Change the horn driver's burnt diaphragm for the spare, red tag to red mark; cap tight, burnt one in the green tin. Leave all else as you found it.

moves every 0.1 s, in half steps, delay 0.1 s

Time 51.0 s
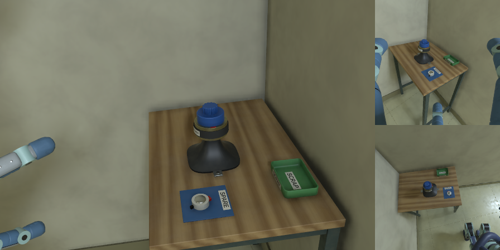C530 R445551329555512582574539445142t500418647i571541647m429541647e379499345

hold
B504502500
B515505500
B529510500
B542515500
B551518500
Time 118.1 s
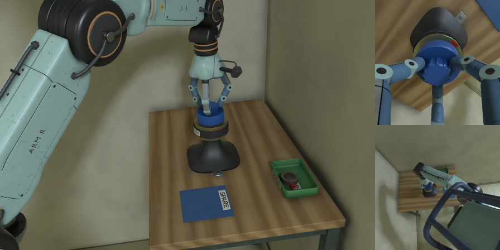C530 R507599454501600501405501468040t500472646i524514647m476514647e457525384

Rt500501500i498499499m501499499
Rt500505498i493496497m507496497
Rt500510496i486492494m513492494
Rt500513495i483490492m517490492
R500500500500504500500
R500500500500522500500
R500500500499546502500
R500500500501578502500
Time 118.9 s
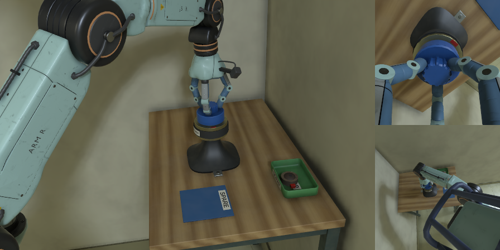C530 R507600454501600500403501475034t500474646i521512646m478513646e457525384

R500500500501602502500
R500500500501614502500
R500500500501616502500
R500500500501618502500
R500500500501618504500
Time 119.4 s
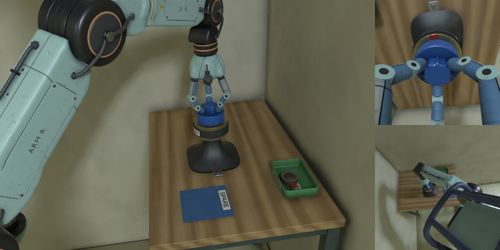C530 R507600454501600501421500561034t500474646i521512647m478513646e457525384

R500500500501618504500
R501500498501616502500
R501500498501614502500
R500500500501616502500
R500500500501618502500
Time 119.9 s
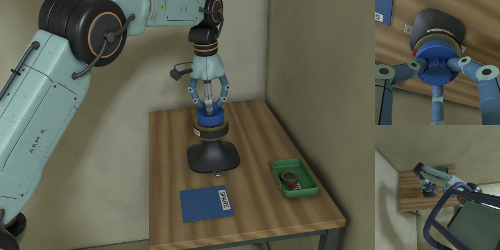C530 R507600454501600500516500599034t500475646i522512647m478513646e457525384

R501500498503618503500
R501500498503616503500
R500500500501618502500
R500500500501618502500i482491491m514489493
R498500499501616502500
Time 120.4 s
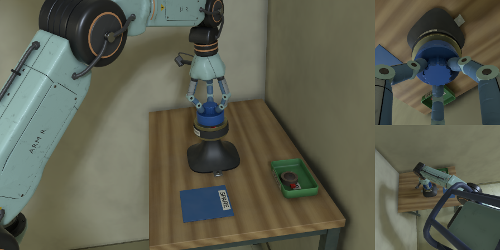C530 R507600454501600500595499530034t500475646i522512647m479513646e457526384

R498500499501616502500
R500500500501618502500
R500500500501618502500
R498500499501612502500
R498500499501596502500
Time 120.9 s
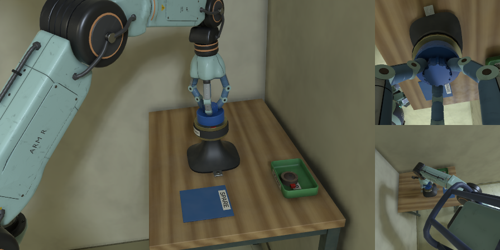C530 R507600454500600500572500430034t500474646i522512647m478513646e457526385

R498498499502572501500
R498498499502540501500
hold
hold
hold
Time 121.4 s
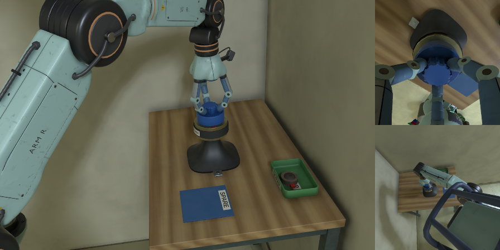C530 R507600454500600501524501403034t500474646i522512647m478512646e457525384

R500500500500496500500t500506498i491495496m508495497
R500500500500492500500t500499500i499500500m501500500
R498500501501482498500t500498500i502501500m498501500
R498500501501468498500t500496500i504502500m497502500
R500500500499434498500m497502500
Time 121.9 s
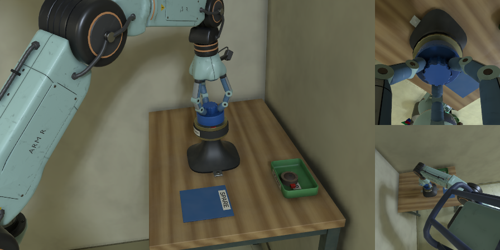C530 R507600454500600501534500406039t500472646i524514647m477513646e457525384

R502500501499400498500t500499500
R500500500499386498500t500499500i502501500m498501500
R500500500499382498500m499501500
R500500500499382498500m499501500
R500500500501382498500
